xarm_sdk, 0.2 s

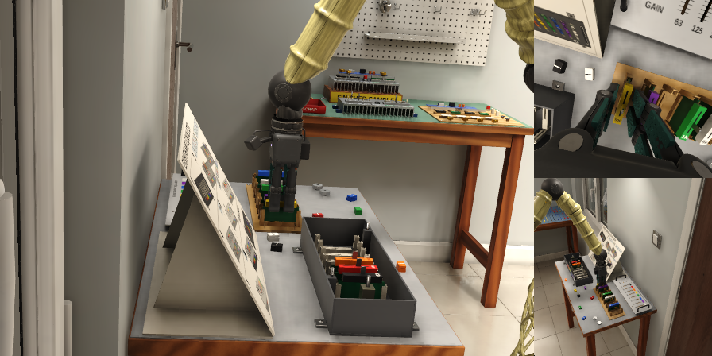R 482 -649 55, 0 0 -100, -81 -59 0, 25. Camera 1751 52 517, -83 -48 -28, -52 85 7
arm.set_servo_cartesian([482.4, -649.4, 55.4, 179.9, -0.1, -54.1])
arm.set_gripper_position(192)

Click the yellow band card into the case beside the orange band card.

arm.set_servo_cartesian([482.6, -649.3, 55.2, 180.0, -0.1, -54.1])
arm.set_gripper_position(2)
